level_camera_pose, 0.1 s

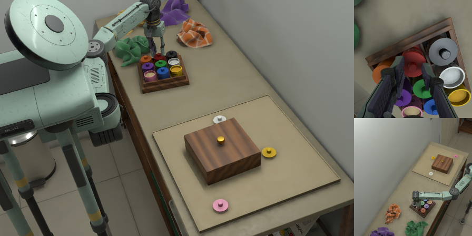R -225 1192 1850, 0 100 0, 96 0 -27, 30. Base. Camera 1290, -8 65 75, 99 12 0
R444798713500600500596500473030 B500500500

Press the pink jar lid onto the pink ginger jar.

R444794710500600500596500473033
